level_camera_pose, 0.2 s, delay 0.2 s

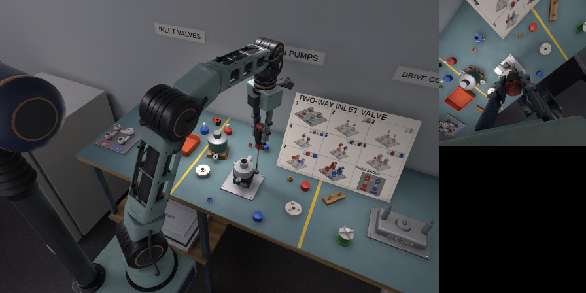R 121 622 741, 1 100 0, 58 -1 -82, 31. Base. Camera 868, -1 68 74, 100 2 0
R530655435501600500558499418031 B500500500

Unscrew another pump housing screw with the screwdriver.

R530656435500600499488499401000
